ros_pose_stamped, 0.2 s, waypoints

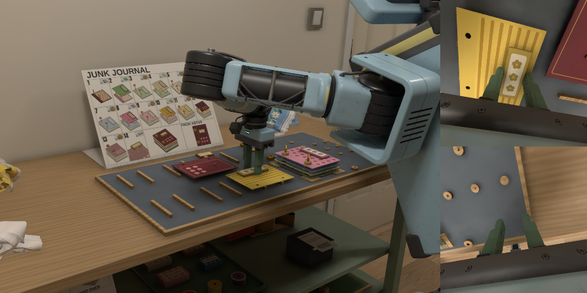R 377 -180 60, 0 0 -100, -1 -100 0, 31. L 448 228 38, 0 0 -100, 100 0 0, 33. Base. Camera -486 1040 514, 76 -57 -32, -59 -81 3
right_pose: {position: {x: 0.3770, y: -0.1797, z: 0.0599}, orientation: {x: -1.000, y: 0.005, z: 0.001, w: 0.000}}
right_gripper: {position: 0.0311}
left_pose: {position: {x: 0.4483, y: 0.2281, z: 0.0378}, orientation: {x: -0.706, y: -0.708, z: -0.001, w: 0.000}}
left_gripper: {position: 0.0331}
base: {forward: 0.0000, left: 0.0000, turn_left: 0.000}

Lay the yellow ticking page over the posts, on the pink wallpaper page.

right_pose: {position: {x: 0.3769, y: -0.1799, z: 0.0601}, orientation: {x: -1.000, y: 0.005, z: 0.001, w: 0.000}}
left_pose: {position: {x: 0.4485, y: 0.2276, z: 0.0478}, orientation: {x: -0.706, y: -0.708, z: -0.001, w: 0.000}}
left_gripper: {position: 0.0287}
